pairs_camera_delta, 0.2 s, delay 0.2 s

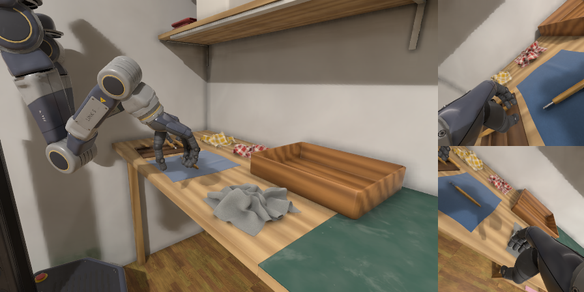R -113 43 596, -1 96 27, 82 -15 56, 44, tips 15 18 124, 21 76 125, 4 76 125, -12 77 122, -28 79 109. L -191 -31 998, 17 91 37, -83 34 -45, 17, tips 15 -31 124, 24 -63 125, 6 -63 125, -10 -40 66, -21 -39 59. Base. Camera 1070, 1 -96 -27

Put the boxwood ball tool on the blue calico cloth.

R: position x=+0 y=+0 z=+0 rotation rx=+0.0 ry=+0.1 rz=-0.1 grip=-1 thumb thumb_x=+0 thumb_y=+0 thumb_z=+0 index index_x=+0 index_y=+0 index_z=+0 middle middle_x=+0 middle_y=+0 middle_z=+0 ring ring_x=+0 ring_y=+0 ring_z=+0 | L: position x=-24 y=-10 z=+57 rotation rx=-4.0 ry=-0.7 rz=+6.0 grip=+9 thumb thumb_x=+0 thumb_y=+5 thumb_z=+0 index index_x=+0 index_y=-5 index_z=+0 middle middle_x=+0 middle_y=-4 middle_z=+0 ring ring_x=+0 ring_y=+0 ring_z=+0 little little_x=+0 little_y=+0 little_z=+0
